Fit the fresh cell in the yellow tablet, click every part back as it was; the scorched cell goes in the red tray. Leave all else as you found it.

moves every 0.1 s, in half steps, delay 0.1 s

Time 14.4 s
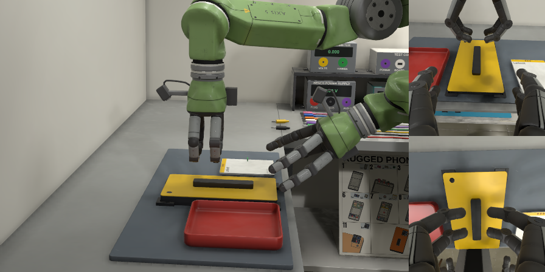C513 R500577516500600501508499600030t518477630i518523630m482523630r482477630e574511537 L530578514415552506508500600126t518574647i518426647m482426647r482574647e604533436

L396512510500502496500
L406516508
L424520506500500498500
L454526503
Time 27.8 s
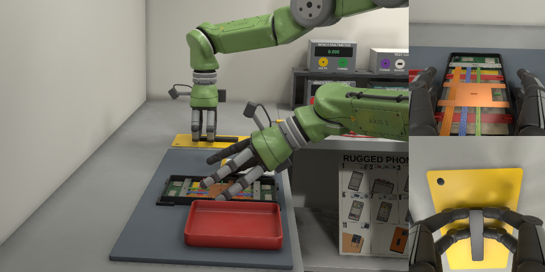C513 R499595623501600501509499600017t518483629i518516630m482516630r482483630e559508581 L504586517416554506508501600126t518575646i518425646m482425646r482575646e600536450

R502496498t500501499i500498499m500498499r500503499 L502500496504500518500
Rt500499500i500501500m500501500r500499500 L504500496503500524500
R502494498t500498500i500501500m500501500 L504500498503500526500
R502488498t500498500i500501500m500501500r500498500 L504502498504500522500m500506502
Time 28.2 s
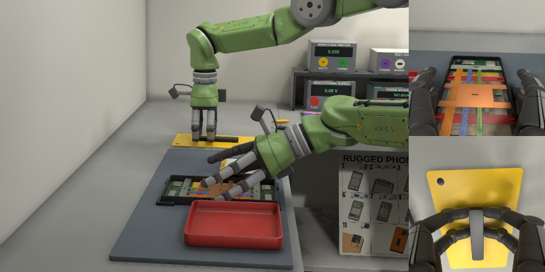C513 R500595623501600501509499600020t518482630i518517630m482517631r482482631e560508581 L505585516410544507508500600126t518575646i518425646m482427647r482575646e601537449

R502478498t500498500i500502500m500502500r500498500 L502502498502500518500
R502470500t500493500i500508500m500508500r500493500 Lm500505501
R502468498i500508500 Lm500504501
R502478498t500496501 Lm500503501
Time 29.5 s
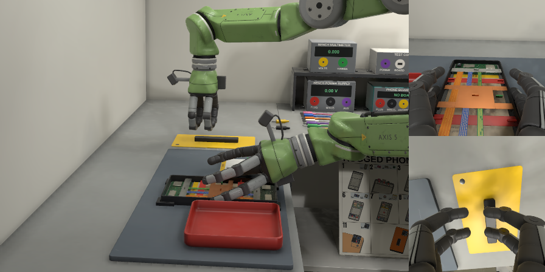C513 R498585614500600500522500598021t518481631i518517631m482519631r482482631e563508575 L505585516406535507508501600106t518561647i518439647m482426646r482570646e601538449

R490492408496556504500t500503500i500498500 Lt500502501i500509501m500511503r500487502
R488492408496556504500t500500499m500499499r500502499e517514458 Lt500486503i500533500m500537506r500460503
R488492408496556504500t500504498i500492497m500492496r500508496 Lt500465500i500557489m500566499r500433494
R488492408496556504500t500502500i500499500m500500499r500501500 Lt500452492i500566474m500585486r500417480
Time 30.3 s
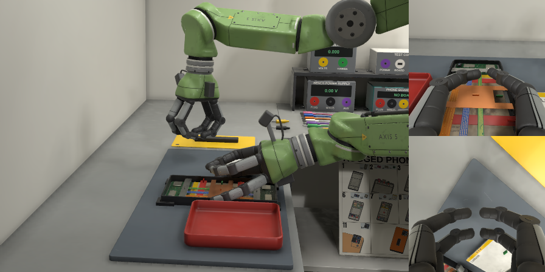C513 R493582575493600499585507552011t518485630i518513629m482513630r482487629e572516557 L504585516406534507508501600042t518539649i518481646m482430646r482567646e601538449

R492492408496556504500 Lm500521500r500483501
R492492408496556504500 Lm500523501r500480502
R492492406496554504500 L508498500502500500500m500526502r500478502
R490492400498546504500 Lm500528502r500476502
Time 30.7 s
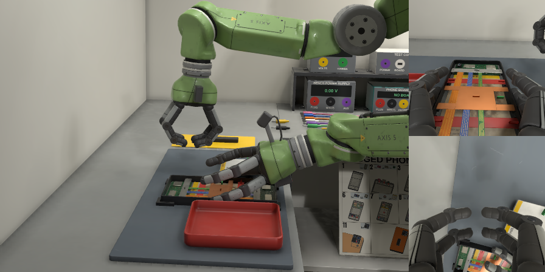C513 R491581556490600500599510514014t518485631i518515630m482515631r482485630e574519550 L504585516406534508508501600096t518556647i518444647m482431643r482568644e601538449

R490494394498536504500 Lm500530502r500474502
R488496386498522502500 Lm500533503r500472503
R492500386 Lm500535503r500470503
R502514406 Lm500538502r500468502
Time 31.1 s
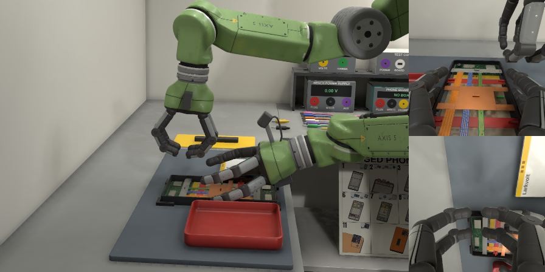C513 R488580533489599501599511491014t518485631i518515630m482515631r482485630e573520543 L504585516406534508508500600097t518557647i518444647m482431643r482567644e601538449

R511532436 Lm500540502r500466502
R517536466 Lm500542502r500463502
R514528486 Lm500544502r500461502
R510514498 Lm500546502r500459502
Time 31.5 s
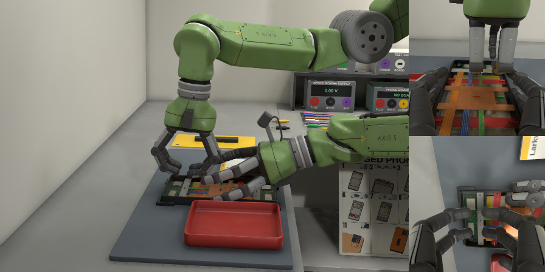C513 R490587520489599501599511491014t518485631i518515630m482515631r482485630e573522538 L504585516406534508508500600097t518557647i518444647m482432643r482567644e601538449

R506504500 Lm500549501r500457502
Lm500551500r500455501
L506498500m500553499r500453500
Lr500451499
R502498502 Lr500450499
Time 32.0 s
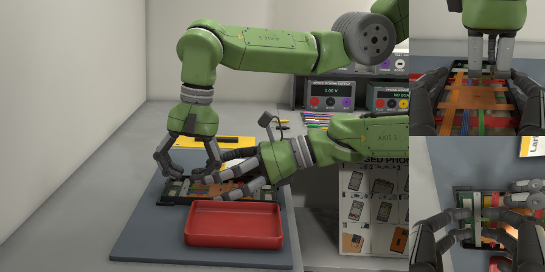C513 R491588520489599501599511491014t518485631i518515630m482515631r482485630e573522538 L504585516406534507508500600097t518557647i518444647m482432644r482567644e601538449

R502498504 Lr500448499
R502498504
hold
hold
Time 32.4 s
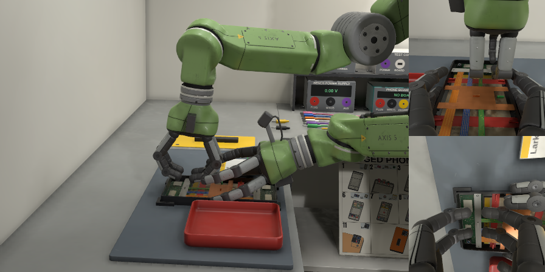C513 R491588521489599501599511491014t518485631i518515630m482515631r482485630e573522538 L504585516406534507508500600097t518557647i518444647m482432644r482567644e601538449

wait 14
R504506500 L506500500
R504514500 L506504500
R504516500 L504508500
R502514500500500502500 L504512500
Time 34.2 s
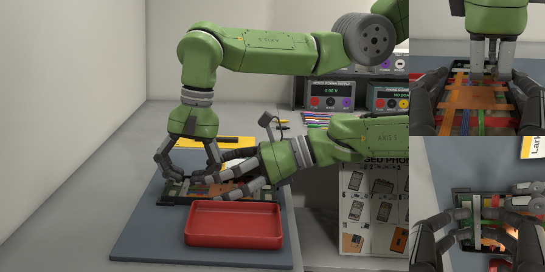C513 R491590521489599501599511492014t518485631i518515630m482515631r482485630e573523538 L504585516406534508508500600097t518557647i518444647m482432644r482567645e601538449

L502514500
L502516500
hold
L502516498
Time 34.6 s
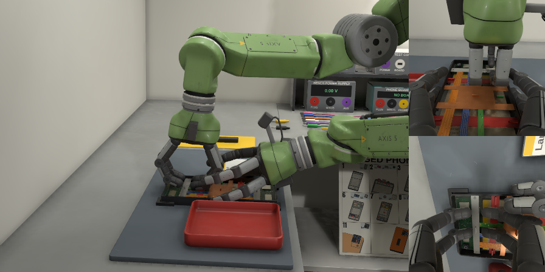C513 R491591521488599501599512492014t518485631i518515630m482515631r482485630e573523538 L504586516406533508508500600097t518557647i518444647m482431644r482566645e600538450

R500500502
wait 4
R498502502
hold
hold
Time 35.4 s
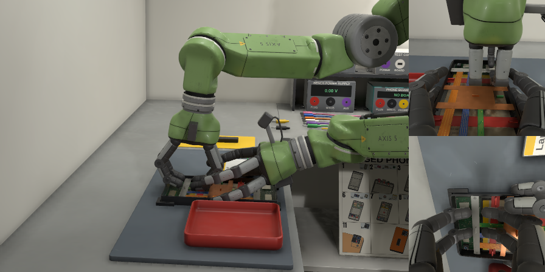C513 R491592521488599501599512492014t518485631i518515630m482515631r482485630e573524538 L504586516406534508508500600097t518557647i518444647m482431644r482566645e600538450

hold
Rt500502500i500499500m500499500r500501500
Rt500506500i500495500m500495500r500505500
R500502502
Rt500502500i500495500m500495500r500505500
Rt500499499i500495500m500494499r500505500
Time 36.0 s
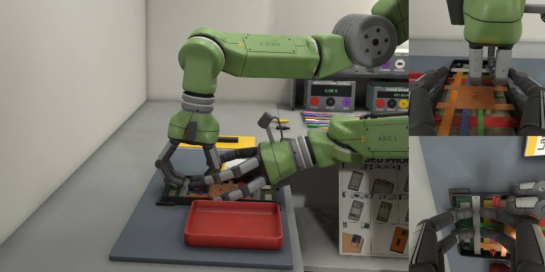C513 R491592521488599501599512492007t518489631i518511630m482511631r482489630e573523538 L504586516406534508508500600097t518557647i518444647m482431644r482566645e600538450

Ri500501500r500505500
R500498502t500501499i500499499m500499499r500501500
R500496502t500503498i500496497m500496497r500503498
R500494502t500504498i500494497m500494496r500505497
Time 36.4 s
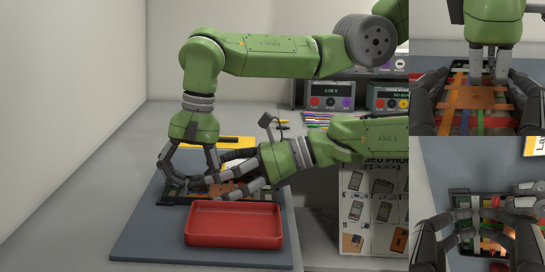C513 R491591521488599501599512492006t518488630i518510631m482510631r482491631e573523538 L504586516406534508508500600097t518557647i518444647m482431644r482566645e600538450

R500490502
R498486502
R498484502t500502500i500495498m500493495r500506497
R500480502t500502500i500496499m500492494r500506497
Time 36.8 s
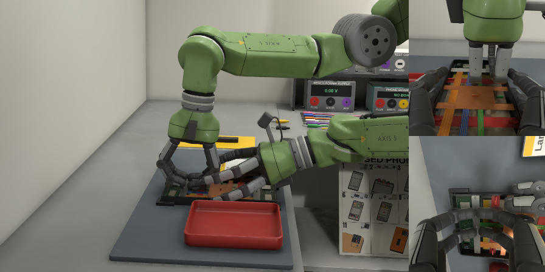C513 R491591521488599501599512491000t518491629i518506629m482510632r482492630e573523538 L504586516406534508508500600097t518557647i518444647m482431644r482566645e600538450

R504488502i500498499m500492495r500505498
R500492500t500500501i500500501m500495496r500503499
R500494500i500500501
Ri500499500
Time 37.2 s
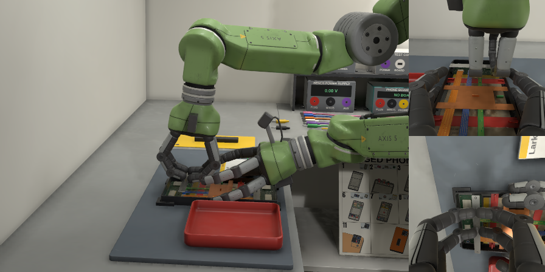C513 R491587521488599501599512491000t518492630i518506630m482510632r482492630e573523538 L504586516406534508508500600097t518557647i518444647m482431644r482566645e600538450

R500500502t500501499i500498498m500493496r500504498
Rt500502499i500497498m500492496r500505498
hold
Rt500500499i500500499m500495497r500503499
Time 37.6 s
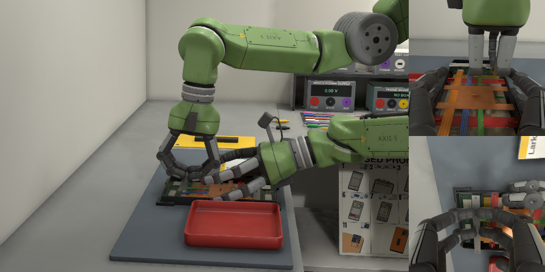C513 R491587521488599501599512492000t518492630i518505629m482510632r482492630e573523538 L504586516406534508508500600097t518557647i518444647m482431644r482566645e600538450

Rt500499500
hold
Rt500502499i500497499m500493495r500505498
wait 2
Rt500500501i500500501m500495496r500503499
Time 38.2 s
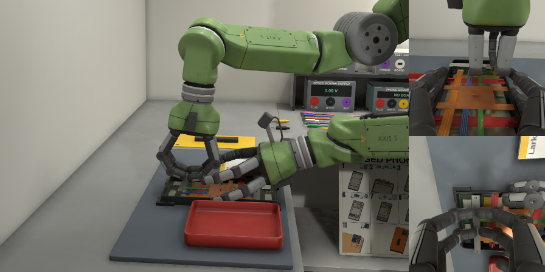C513 R491587521488599501599512492000t518492629i518505629m482510632r482492630e573523538 L504586516406534508508500600097t518557647i518444647m482431644r482566645e600538450

Rt500500501i500501500
Rt500500499i500500499
Rt500501499i500498499m500493496r500504498
Rt500502499i500497499r500505498
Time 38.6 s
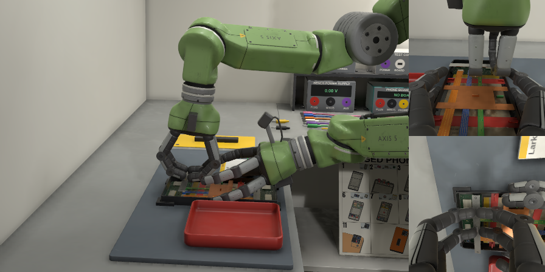C513 R491587521488599501599512492000t518491630i518506629m482510632r482492630e573523538 L504586516406534508508500600097t518557647i518444647m482431644r482566645e600538450

Ri500497499
Rt500501499i500498499
Rt500499500i500500499m500494497r500503499 Lt500502500i500495500m500550502r500453501
R494488506500500498500t500499500i500500499 L502512500t500510500i500489500m500545505r500458504
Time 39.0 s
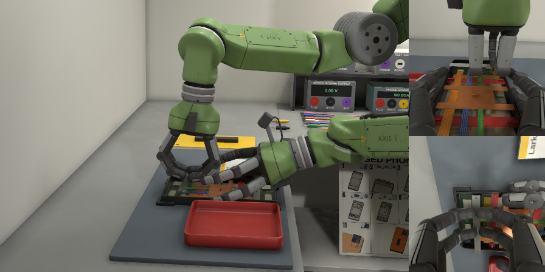C513 R491587521488599501599512492000t518492629i518505629m482510632r482493630e573523538 L504586516406534508508500600097t518557647i518444647m482431644r482566645e600538450

R486470512500500496500t500501500i500499500 L502506502t500515500i500485500m500539509r500465508
R483462540498500492500t500502499i500497499m500492495r500505497 L502502502t500514499i500487499m500535510r500470509
R490470578498500488500e475470525 L500496504m500533509r500473508e498502502
R500484610498500486500i500498499 L498496504m500532509r500474507e500504502
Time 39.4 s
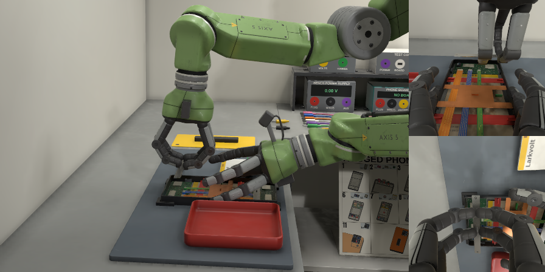C513 R489581529493600500599507492000t518492629i518505629m482510632r482493630e569518541 L505585516407535508509500600126t518574646i518427646m482429647r482566649e601538449

R503496624498500486500t500501500i500501500m500495496r500503499 Lm500531508r500476506
R503504630500500490500t500501500 L498498504r500477505
R501510630t500501500i500499500 Lm500532507r500479504
R499514628t500501499i500498499m500493496r500504498 Lm500532507r500481504
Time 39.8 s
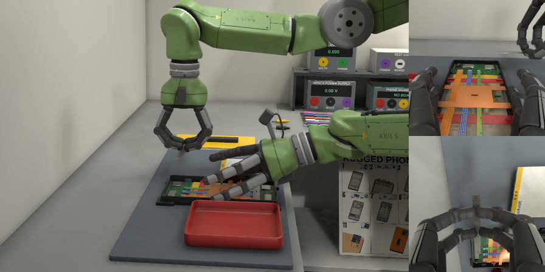C513 R489581552500600499600500492000t518492630i518506629m482510632r482493630e566516548 L505585517407535508508501600126t518574646i518426646m482427648r482566650e601538449

R495514628i500497499m500492496r500505498 Lr500483504
R495514624m500492495 Lm500531506r500484503
R495514618t500499500i500499500m500494497r500503499 Lm500530506r500486503
R496522600t500499500 Lr500487503
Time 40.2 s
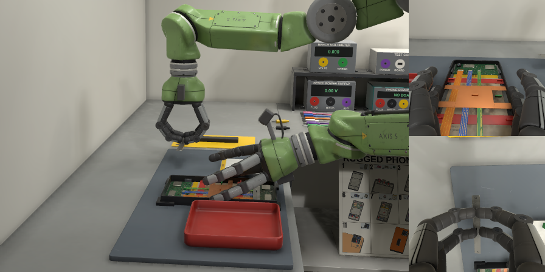C513 R488584579501600499600499492000t518492630i518505629m482510632r482493630e562514558 L505585516407535507508501600126t518574646i518426646m482428648r482567650e601538449

R496530574t500501500 Lm500528506r500488503
R499536544t500502499i500498498m500492495r500505498 Lr500489502
R502534516 Lm500527505r500490502
R502526502t500502499 Lm500526505r500492502
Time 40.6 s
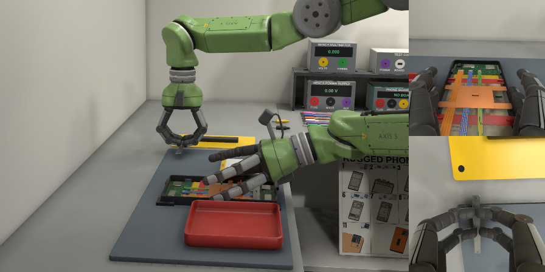C513 R487591592501600500600499492000t518491630i518505629m482510632r482493630e557512566 L505585516407535507508501600126t518574646i518426646m482429648r482568649e601538449

R502518498t500501500i500500501m500495496r500503499 Lm500525505r500493502
R500512500500500500500t500501500i500500501 Lm500524505r500494502
R502512500t500500499 Lm500523505r500495502
R502512500t500500499i500499499m500494497 Lm500522505r500496502
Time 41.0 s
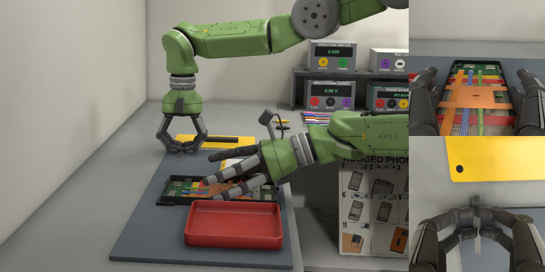C513 R487594592500600500600500492000t518492630i518506630m482511632r482493629e557513566 L505585516406535507508501600126t518574646i518426646m482430648r482569648e601538449

Rt500502499i500497498m500492496r500504499 Lm500521504
Lm500520504r500496501
Lm500519504r500497501
Rt500499500i500501500m500494498r500502500 Lm500518505r500498501
Rt500498500i500502500m500495498r500500501 Lm500517505r500498501
Rt500494501i500507501m500501499r500494502 Lm500516504r500499500
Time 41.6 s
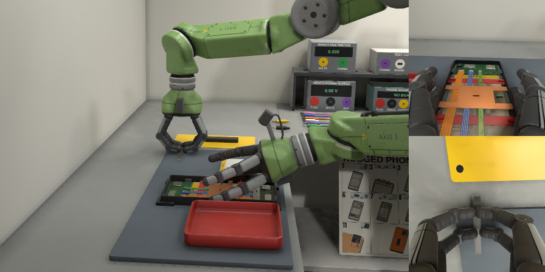C513 R486594592500600500600500492000t518491629i518505629m482511631r482493629e556513567 L505585516406535507508500600126t518574646i518426646m482430648r482571648e601538449

Rt500490501i500513502m500507500r500489502 L514500504m500515504
Rt500490502i500513502m500509500r500488502 L534502501r500499500
Rt500492502i500513502m500510501r500488502 L548502497m500514504r500501500
Rt500493502i500511503m500509502r500491502 L550502497m500513504r500501500
